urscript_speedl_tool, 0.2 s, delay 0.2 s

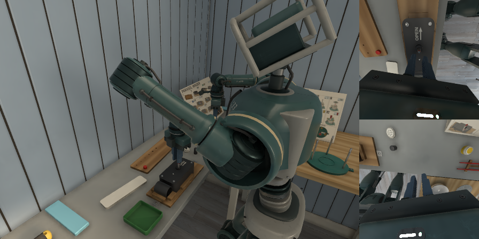R 192 466 1001, 0 100 0, 22 0 98, 15. L -6 522 716, 0 100 0, 68 0 -73, 17. Base. Camera 1494, 0 43 90, 100 -1 0

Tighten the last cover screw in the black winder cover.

speedl(in_tool([0.000, 0.000, 0.000, 0.00, 0.00, 0.00]), a=5) # right
rq_move(221) # right
speedl(in_tool([0.059, -0.013, -0.004, 0.01, 0.02, -2.09]), a=5) # left
rq_move(214) # left
set_base([0.000, 0.000, 0.00])
